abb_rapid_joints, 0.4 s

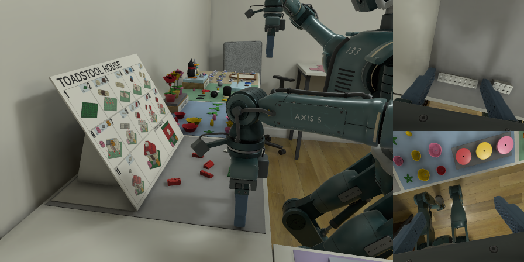R joints 133 53 -96 116 -54 104 -114, 329 -208 258, 0 0 -100, 0 -100 0, 110. L joints 86 85 -90 109 89 -86 28, 379 429 16, 0 0 -100, 6 -100 0, 73. Torso joints 252. Base. Camera 367 942 363, 18 -92 -35, -98 -20 1
T_ROB_R: MoveAbsJ [133.4,53.2,-96.0,116.1,-53.5,103.9,-113.8], vmax, fine, tool0;
T_ROB_R: g_MoveTo 110.0;
T_ROB_L: MoveAbsJ [85.8,85.0,-89.5,109.5,88.5,-86.4,28.1], vmax, fine, tool0;
T_ROB_L: g_MoveTo 72.5;
Set_torso [251.8];
Set_base [0.0,0.0,0.0];

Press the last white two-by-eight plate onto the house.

T_ROB_L: MoveAbsJ [85.6,84.9,-89.6,109.5,88.3,-85.9,28.2], vmax, fine, tool0;
T_ROB_L: g_MoveTo 32.5;
Set_base [0.1,0.1,0.0];
